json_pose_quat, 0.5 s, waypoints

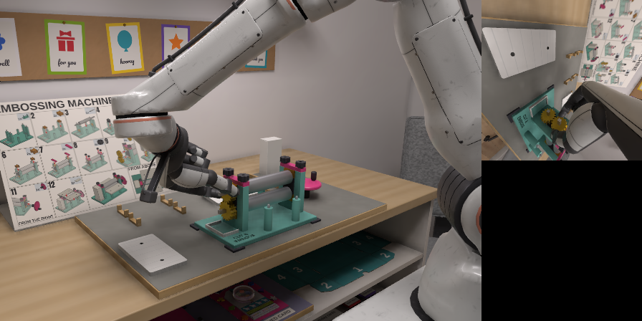R 518 128 113, -18 -86 -48, 93 1 -36, 18, tips 22 39 177, 22 94 178, 9 63 92, -14 60 82, -31 59 74. Base. Camera -160 634 415, 75 -61 -27, -63 -78 2
{"arm": {"position": [0.518, 0.128, 0.113], "rotation": [0.232, 0.537, 0.672, -0.454], "gripper": 0.018, "thumb": [0.022, 0.039, 0.177], "index": [0.022, 0.094, 0.178], "middle": [0.009, 0.063, 0.092], "ring": [-0.014, 0.060, 0.082], "little": [-0.031, 0.059, 0.074]}, "base": [0.000, 0.000, 0.000]}

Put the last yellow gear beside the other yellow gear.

{"arm": {"gripper": 0.024, "thumb": [0.022, 0.034, 0.177], "index": [0.022, 0.100, 0.178], "ring": [-0.015, 0.061, 0.082], "little": [-0.030, 0.059, 0.075]}, "base": [0.000, 0.000, -0.001]}
